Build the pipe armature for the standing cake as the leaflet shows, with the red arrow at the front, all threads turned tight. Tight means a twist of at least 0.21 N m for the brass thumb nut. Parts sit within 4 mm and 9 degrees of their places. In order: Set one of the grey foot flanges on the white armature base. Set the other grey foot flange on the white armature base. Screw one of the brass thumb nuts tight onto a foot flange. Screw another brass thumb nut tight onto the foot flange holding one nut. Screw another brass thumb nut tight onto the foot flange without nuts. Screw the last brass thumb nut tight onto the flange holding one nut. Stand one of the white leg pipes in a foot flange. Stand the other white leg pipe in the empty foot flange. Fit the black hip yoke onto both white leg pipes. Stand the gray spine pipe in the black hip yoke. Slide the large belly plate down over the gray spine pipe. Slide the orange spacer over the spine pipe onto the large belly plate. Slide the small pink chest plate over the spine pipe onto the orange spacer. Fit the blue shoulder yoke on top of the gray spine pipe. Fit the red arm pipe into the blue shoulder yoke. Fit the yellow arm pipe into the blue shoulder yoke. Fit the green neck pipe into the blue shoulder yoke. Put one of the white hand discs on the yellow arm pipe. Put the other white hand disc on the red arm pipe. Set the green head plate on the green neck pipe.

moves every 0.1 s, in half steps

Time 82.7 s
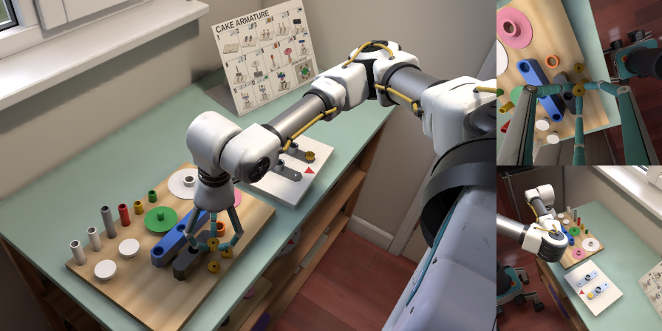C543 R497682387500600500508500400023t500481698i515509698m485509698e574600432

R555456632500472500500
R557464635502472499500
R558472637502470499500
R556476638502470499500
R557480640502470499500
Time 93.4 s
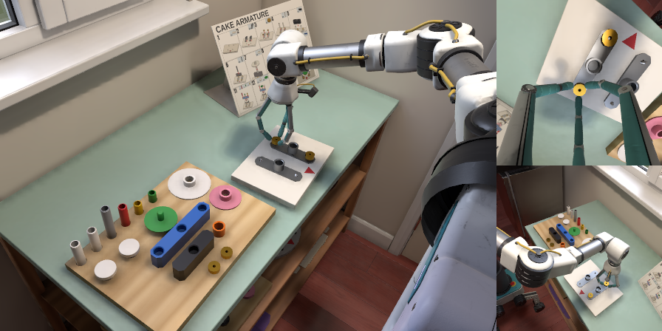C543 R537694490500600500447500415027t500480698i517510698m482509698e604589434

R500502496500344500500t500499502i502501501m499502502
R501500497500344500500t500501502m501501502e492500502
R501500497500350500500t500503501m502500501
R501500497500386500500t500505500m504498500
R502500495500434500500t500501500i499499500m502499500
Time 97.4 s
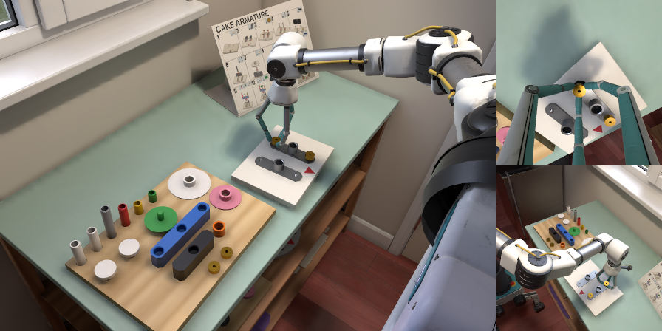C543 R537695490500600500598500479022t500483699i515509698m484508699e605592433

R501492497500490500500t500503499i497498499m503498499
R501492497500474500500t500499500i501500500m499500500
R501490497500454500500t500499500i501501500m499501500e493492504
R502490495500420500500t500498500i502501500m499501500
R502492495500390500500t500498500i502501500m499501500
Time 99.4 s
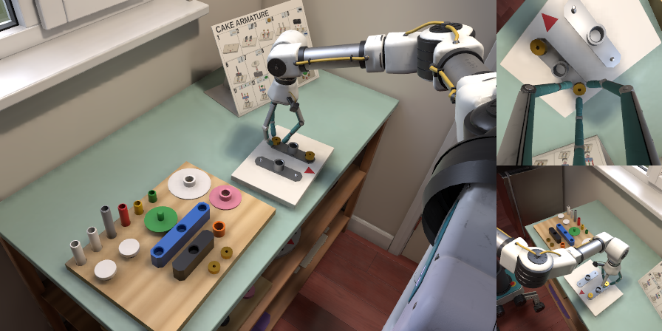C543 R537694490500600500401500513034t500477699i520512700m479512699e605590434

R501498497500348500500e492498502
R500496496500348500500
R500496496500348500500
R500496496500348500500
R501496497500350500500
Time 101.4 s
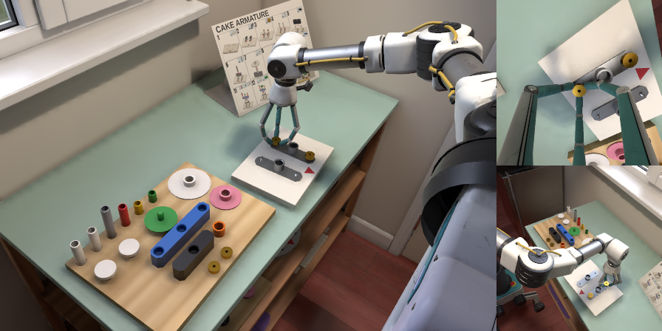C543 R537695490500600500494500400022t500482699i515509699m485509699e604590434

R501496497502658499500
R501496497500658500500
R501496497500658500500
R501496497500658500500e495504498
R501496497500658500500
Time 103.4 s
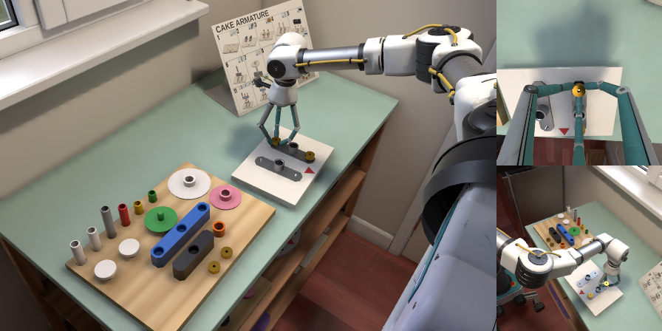C543 R537695490500600500592500538022t500482699i514509699m484508699e604591434

R500496496500650500500
R500496496500612500500
R500496496500568500500
Re494500501
hold
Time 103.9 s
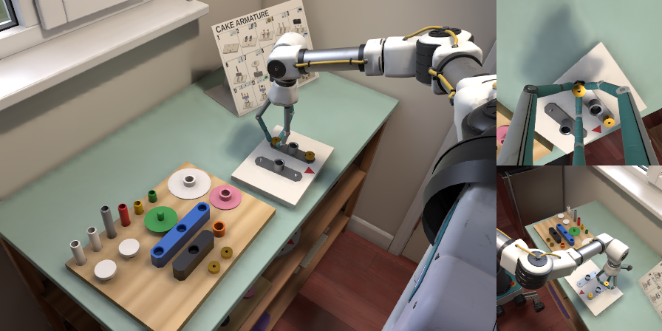C543 R537695490500600500598500480022t500482698i514509699m484508699e605592433

hold
Rt500509498i485493495m514493495
hold
Rt500507498i489495496m510494496
R501494497500496500500t500502499i496498499m503498499
R501492497500490500500t500499500i501500500m499500500
R501492497500474500500t500499500i501500500m499500500
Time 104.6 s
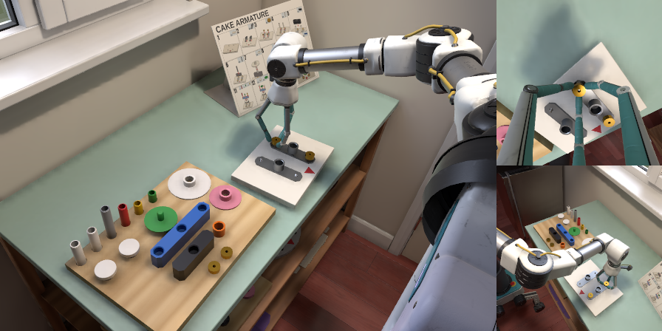C543 R537695490500600500598500481024t500481699i515510699m483509699e604591434

R501490497500454500500t500498500i501501500m499501500
R501490497500420500500t500497500i502501500m498501500
R501492497500390500500
R500494496500366500500t500499500i503501500m498501500e494498501
R500496496500356500500t500499500m498502500
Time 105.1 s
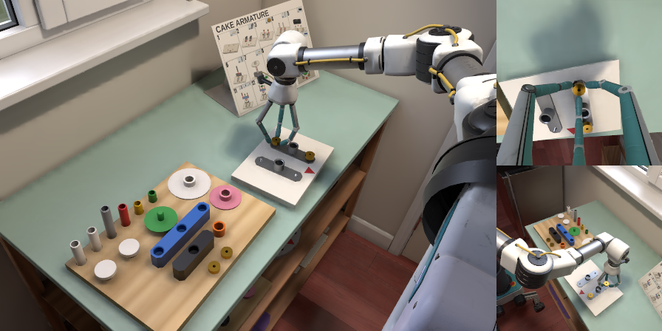C543 R537694490500600499591500541031t500478699i519512700m481510699e604591434

R500496496501350502500
R501496497501350502500i501500500
R501496497500348500500t500499501e494498501
R501496497500348500500
R501496497500348500500
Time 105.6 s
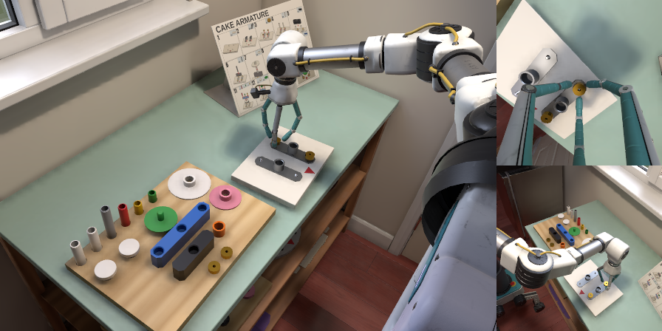C543 R537694490500600500515500599034t500476700i520512700m479512699e604590434

R501496497500348500500
R501496497500348500500
R501496497500348500500e494498501
R500498496500348500500
R500498496500348500500
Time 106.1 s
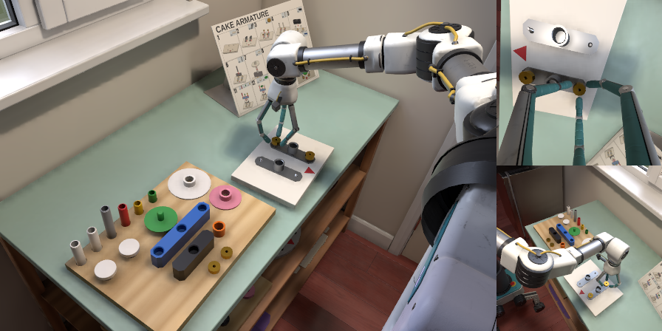C543 R537694490500600500425500566034t500476700i520512700m479512699e604590434

R501496497500348500500
R501496497500348500500
R501496497500348500500e494498501
R501496497500348500500
R501496497500348500500
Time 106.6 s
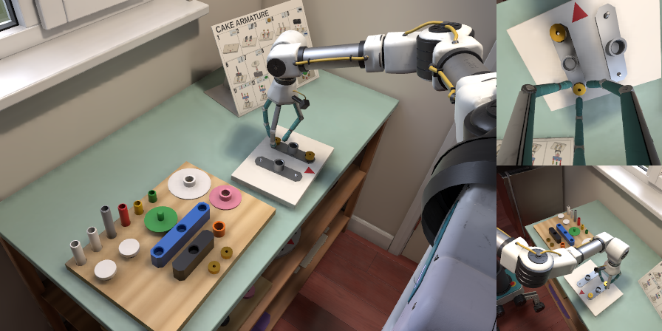C543 R537694490500600500402500482034t500476700i520512700m479512699e604590434

R501498497500348500500
R501498497500348500500
R501498497500348500500e494498501
R500498496500348500500
R500498496501350502500
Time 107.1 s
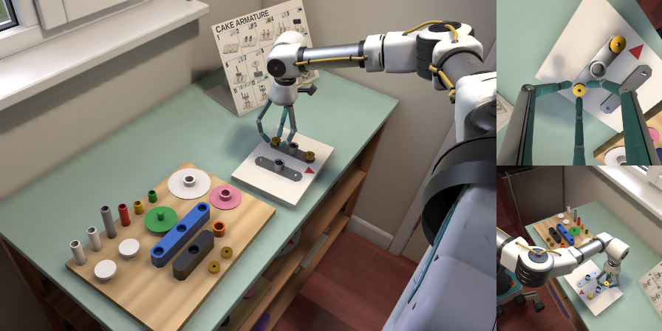C543 R537694490500600500471500404034t500476700i520512700m479512699e604589434

R500498496501350502500
R503500496500348500500t500504500i497499500m502499500
R501502497500348500500t500506500i496497500m504498500e493500499
R501502497500354500500t500506500i496497500m504498500
R499500498500390500500t500505500i496497500m504498500
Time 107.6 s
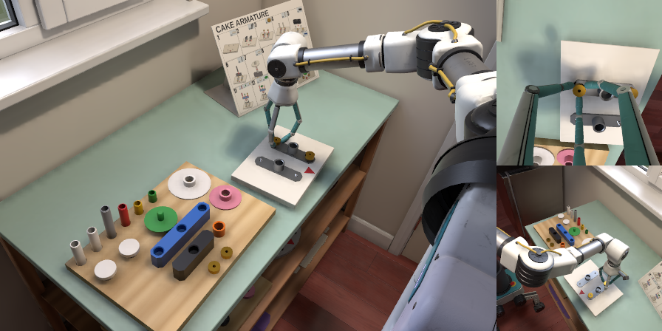C543 R537695490500600500563500423026t500481700i517509700m482510699e604589434

R500498496500438500500t500502499i499500500m501500500
R500498496500512500500t500508497i492495497m508496497
R500498496500576500500t500514495i484490494m516491494
R500496496500622500500t500518494i479487491m520488492
R503496496500646500500t500517494e497502499
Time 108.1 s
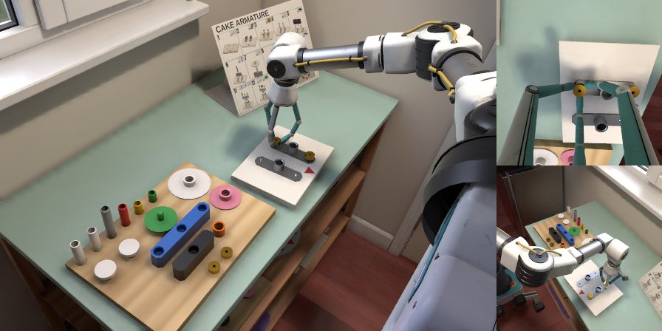C543 R537695490500600500553500415022t500483699i516508699m485510699e604589434

R503496496500654500500i478489491m517488493
R501496497500656500500
R500496496500658500500
R500496496500658500500e496504500
R500496496500658500500
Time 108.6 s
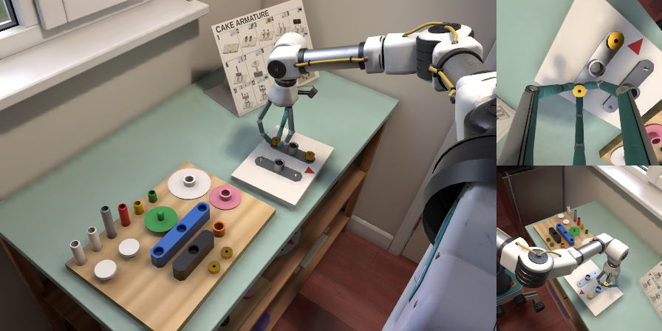C543 R537695490500600500446500416021t500483699i515508699m485509699e604590434

R500496496500658500500
R500496496500658500500
R500496496500658500500e494504501
R499496498499658498500
R499496498500658500500
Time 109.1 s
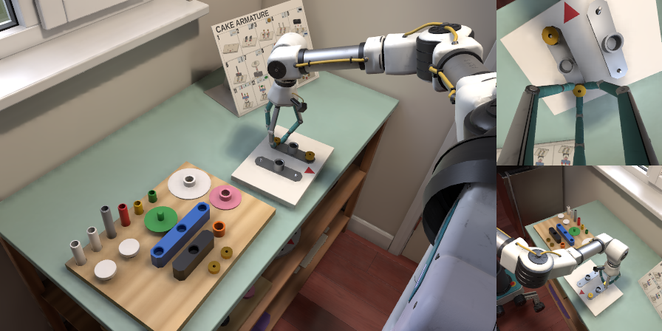C543 R537695490500600500400500504021t500483699i515508699m485509699e604590434

R499496498500658500500
R501496497500658500500e494502501
R501496497500658500500
R499496498500658500500t500516495m517487493
R499496498500660500500
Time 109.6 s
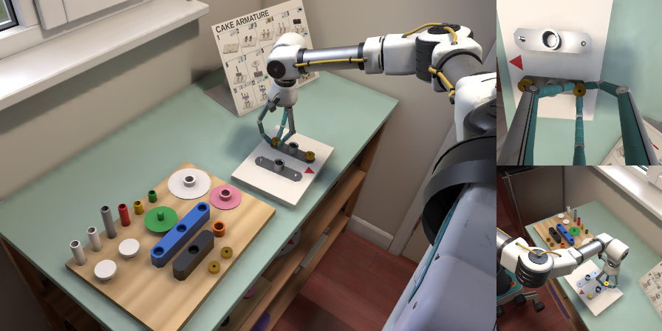C543 R537695490500600500453500588021t500483699i515508699m485509699e604590434

R501496497500660500500
R501496497500658500500e496502500
R501496497500658500500
R501496497500658500500
R501496497500658500500
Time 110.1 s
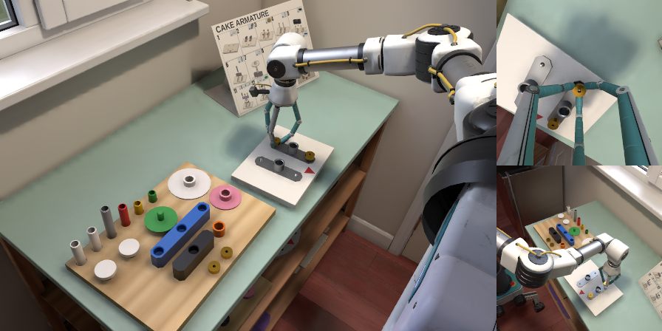C543 R537695490500600500552501585021t500483699i515509699m484509699e604591434

R503496496500658500500
R501496497500658500500e497506499
R503496496500658500500
R501496497499652498500
R501496497499612498500
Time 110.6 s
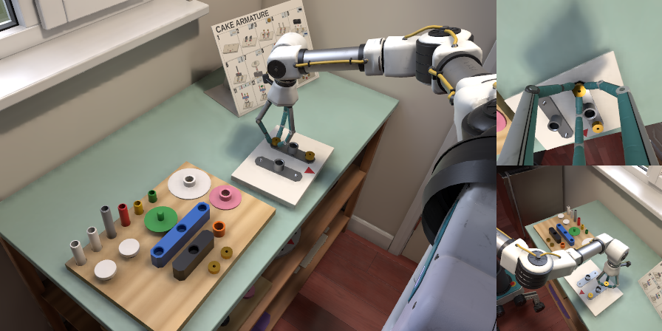C543 R537695490500600500600500500021t500483699i515509699m484509699e605592433

R501496497500568500500
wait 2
Ri480488492m519488493
hold
Rt500512496i485491494m514491494
R500494496502496499500t500504499i495497498m505497498
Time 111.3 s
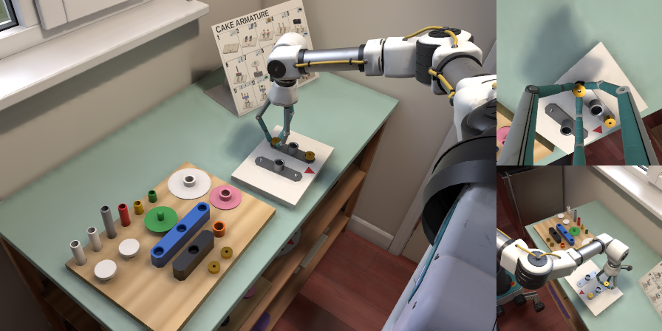C543 R537695490499600500598501479022t500483699i515509699m484509699e605592433

R500492496502490499500t500499500i500501500m499500500
R500492496500474500500t500499500i501501500m499500500e493492504
R501490497500454500500t500499500i501501500m499501500e491492505
R501490497500418500500t500498500i502501500m498501500
R501492497500386500500t500496500i503501500m497502500
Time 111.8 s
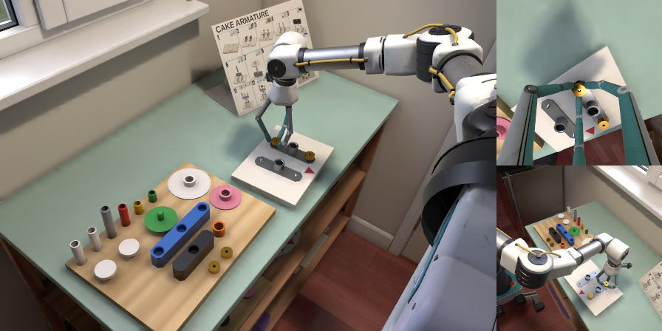C543 R537695490500600500600500500027t500480699i517510699m482510699e605591434

R502494495500362500500t500497500
R500496496500350500500t500498500i502501500m499501500
R500496496500346500500t500499500
R501496497500344500500e492500502
R501496497500342500500i501500500
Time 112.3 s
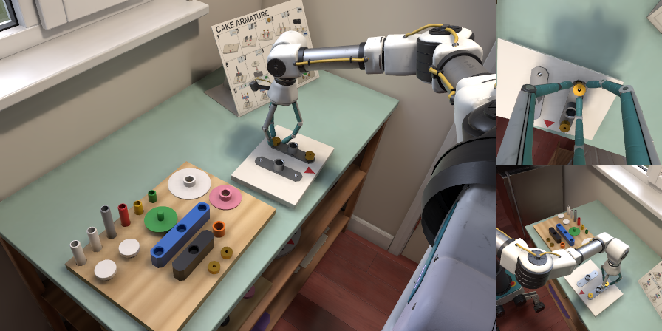C543 R537694490500600500566500575033t500477699i520512699m480512699e605591434

R501496497500342500500
R501496497500342500500
R501496497500342500500e492498502
R501496497500342500500
R500496496500342500500
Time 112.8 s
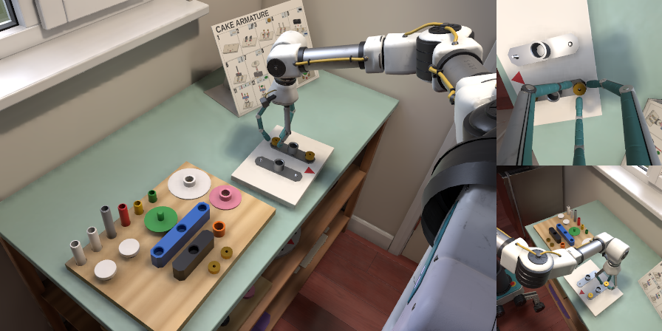C543 R537694490500600500459500591034t500477699i521512699m480512699e604590434

R500496496500344500500
R501498497500344500500
R501498497500342500500e492498502
R501500497500342500500
R501500497500342500500
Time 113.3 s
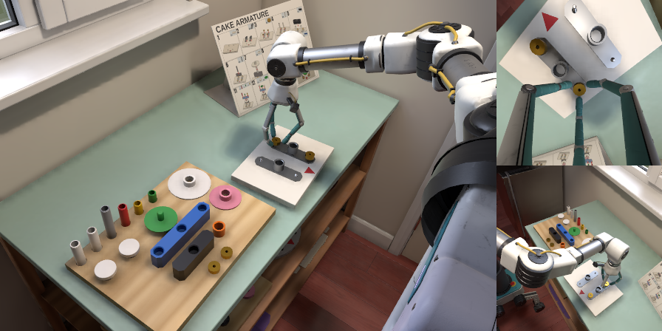C543 R537694490500600500401500511034t500477699i521512699m480512699e604590434

R501502497500342500500t500503500i497499500m502499500
R501500497500342500500t500505500i496498500m504498500
R500500496500350500500t500505500i496498500
R500500496500386500500t500505500i496498500m504498500
R500500496500434500500t500505500i496497500m504498500
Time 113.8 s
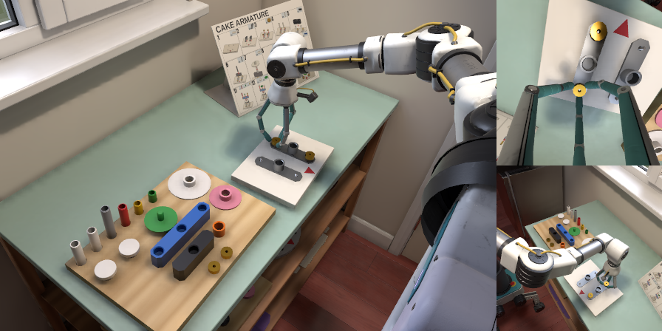C543 R537695490500600500436500423025t500482700i517510700m483510699e604590434

R500498496500508500500t500502500i498499500m501499500e492498502
R500498496500572500500t500511496i487491495m514493495e492498502
R501498497500618500500t500521491i475484488m526486488
R501498497500640500500t500527488i467482483m532481484
R500496496500648500500i466482483m531480484
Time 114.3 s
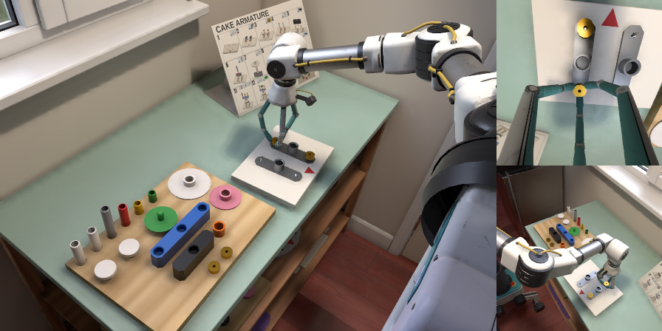C543 R537695490500600500417500444021t500484699i516508699m486510699e604590434

R500496496500652500500
R498496497502652499500e495502498
R498496497502652499500
R499496498502652499500
R499496498500652500500
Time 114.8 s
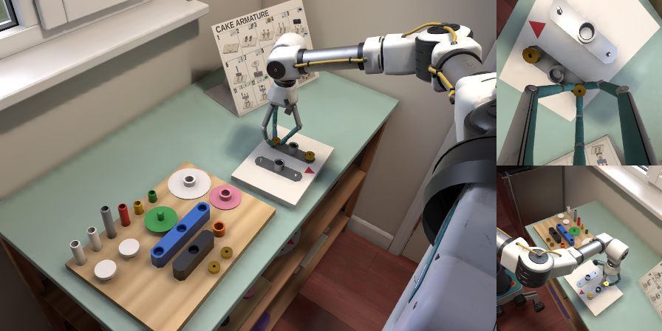C543 R537695490500600500412500547020t500484698i515508699m485509698e604590434

R501496497500652500500
R501496497500652500500e496502500
R501496497500652500500
R501496497500654500500
R501496497500654500500
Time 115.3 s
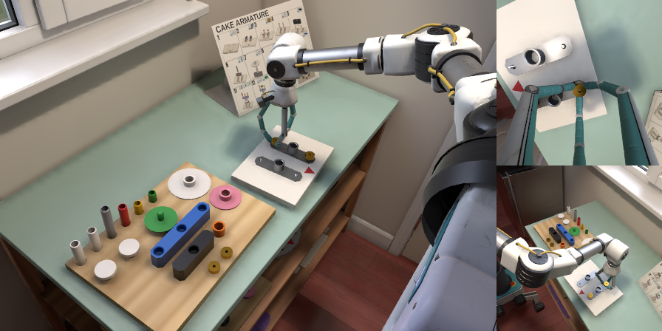C543 R537696489500600499482501598020t500484698i515508699m485509698e604591434

R501496497502650499500t500526490i466483484m531479484
R501496497502634499500
R501496497500612500500e494500501
R501496497500590500500
R502496499500572500500
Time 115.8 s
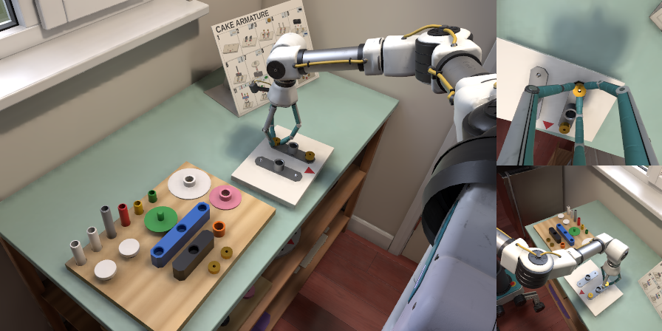C543 R537696490500600500565500576020t500484698i515508699m485509698e604591434

R501496497500558500500
R501496497500546500500
R501496497500538500500
R502496499500534500500i465484483m530478484
R502496499500532500500
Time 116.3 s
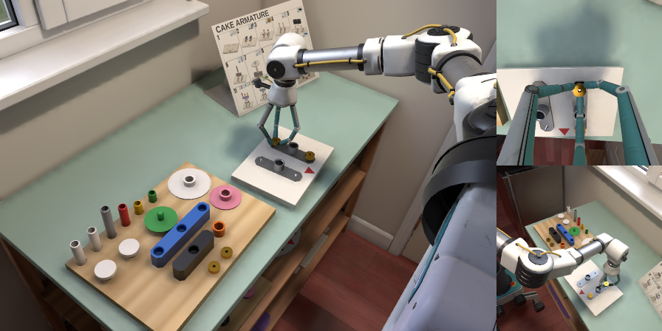C543 R537696489500600500589500546020t500484698i516507699m486510698e604591434

R502496499500530500500i464486483m529476484
R501496497500528500500
R501496497500526500500
R501496497500522500500
R502496499500520500500t500525490m528475484
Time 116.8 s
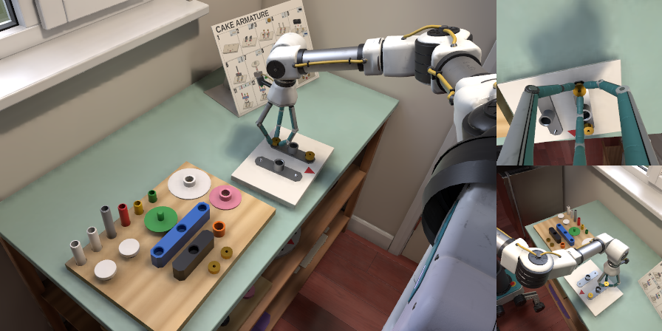C543 R537696489500600499595500530021t500484698i516507699m486510698e604591434

R502496499500520500500
R501496497502520499500i463487483
R501496497502518499500
R501496497500516500500
R502496499500514500500i463488483m527474484
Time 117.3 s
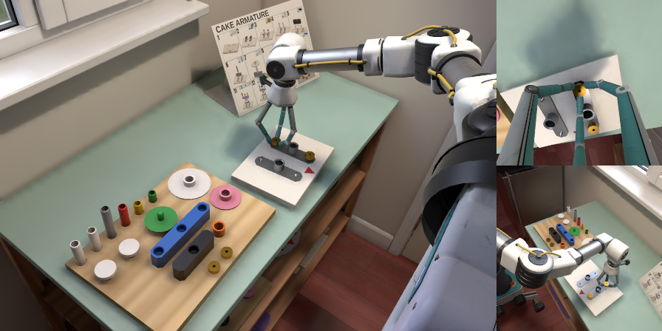C543 R537696490500600500598500519021t500484698i516507699m486510698e604592434

R502496499500512500500
R503496496500510500500
R503496496500510500500
Rt500525491i462489483m527473484
hold
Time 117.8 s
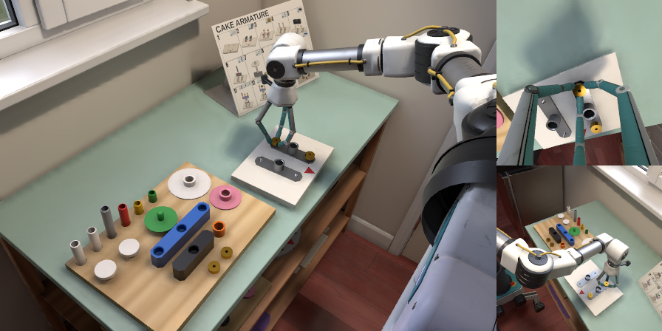C543 R537696490500600500599500513021t500484698i516507699m486510698e604592433

hold
Rm526472484
hold
R501496497
Rt500519493i472489488m522482489
Rt500507498i490497497m507493497
Rt500499500i500501500m499500500
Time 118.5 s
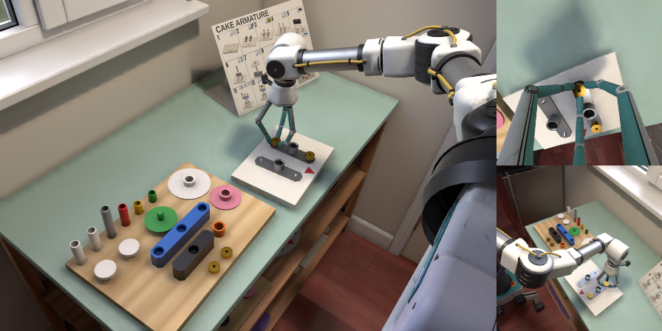C543 R537696490500600499599500512022t500483698i516507699m486510698e604592434

Rt500499500i501501500m499500500
Rt500499500i501502500m498500500
R501496497t500499500i501502500m498500500
Rt500497500i502502500m497501500
hold
Ri502501500
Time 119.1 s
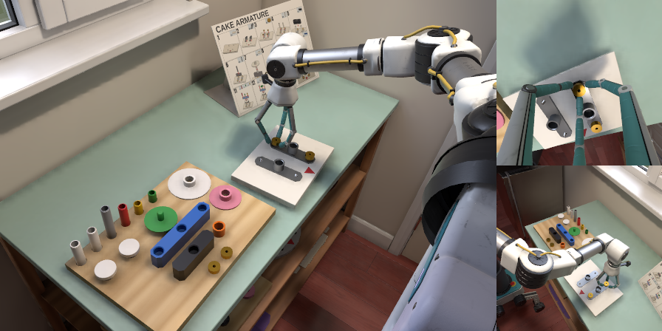C543 R537695490500600499599500512031t500478699i520510699m482512699e604592434

Rt500499500i501502500m498500500
Rt500499500i501502500
Rt500498500
hold
Rm499500500
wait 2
R501482497501498502500t500499500i501501500m498501500
R499462494501494502500
R493434474500480500500i501501500
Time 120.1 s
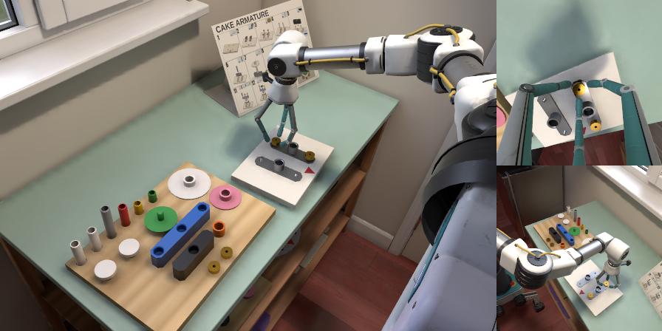C543 R537693490500600500599500513038t500475699i522513699m478513699e605591433

R484416450500462500500
R471412418500444500500
R460420392500432500500t500499501m500500501e530470497
R455434374500424500500e526474497
R450448365500420500500
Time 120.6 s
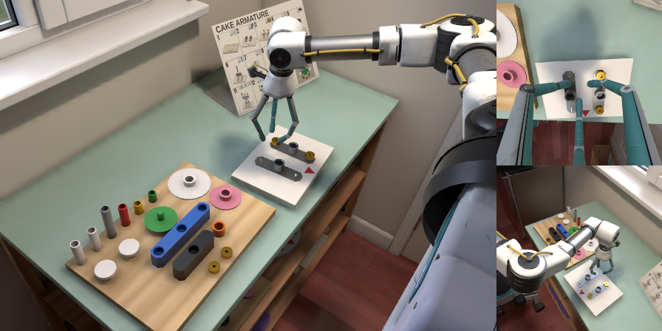C543 R530678473500600500587500550039t500474700i522513699m477513700e611585433

R452462364499418498500
R452470364499416498500
R454478368499416498500
R453482370498416501500
R454488372498416501500
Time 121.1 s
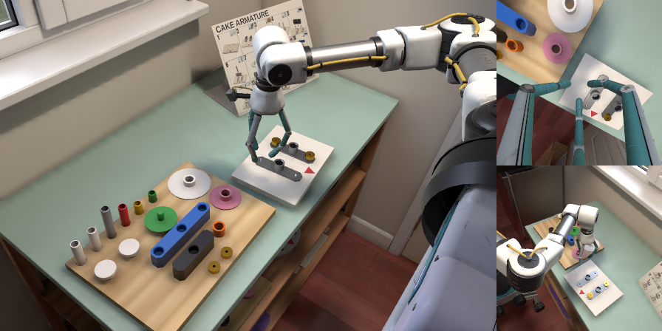C543 R522674450500600500552499585039t500474700i522513699m477513700e611585433

R454490372498416501500e472506507
R455494374500418500500e465506508
R454496372500418500500
R454500372500418500500
R454506372497416499500
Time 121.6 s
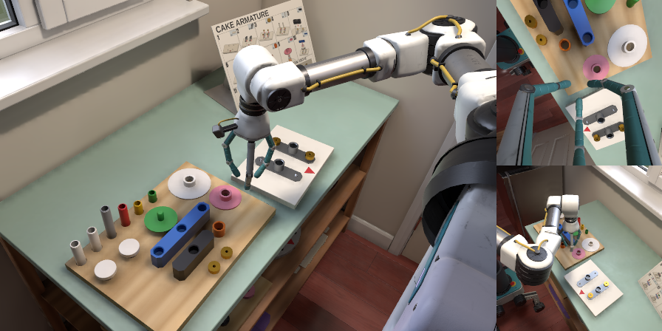C543 R513673424500600501494499600039t500474700i522513699m477513700e604587434

R453510370497416499500
R452514369500416500500
R451522362500416500500
R450528361500418500500e410534499
R453536366500424500500
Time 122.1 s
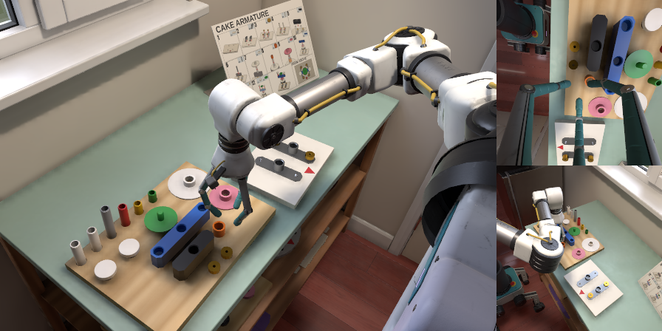C543 R505677401500600500447500585039t500474700i522513699m477513700e588593435

R457544377500430500500
R464548399498442501500
R473550419498454501500
R482548443498468501500
R489542463500480500500
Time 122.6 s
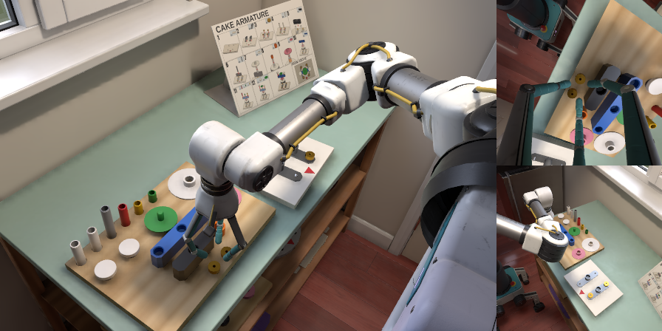C543 R498686382500600500419500559039t500474700i522513699m477513700e573601432

R493534479
R496524489500494500500
R499514494
R500508496
hold
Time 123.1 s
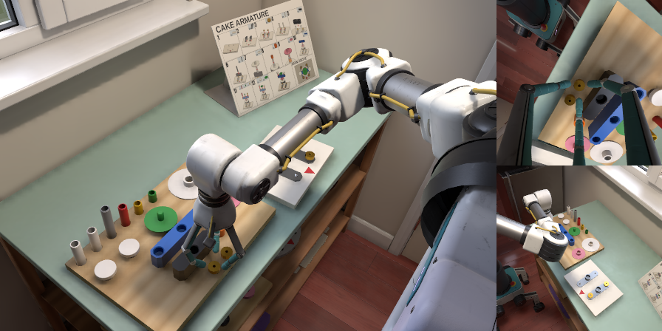C543 R497691380501600500416500554039t500474700i522513699m477513700e571604431

R501500497
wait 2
R501508497
R500518496
R500530496
R500534496
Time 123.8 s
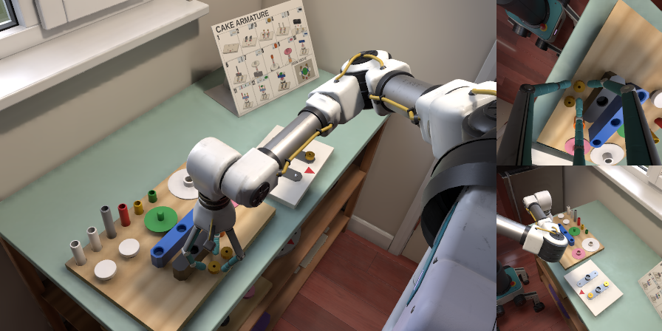C543 R497693380501600500416501554039t500474700i522513699m477513700e571605430

R501530497e503508498
R499520498
hold
R501504497
hold
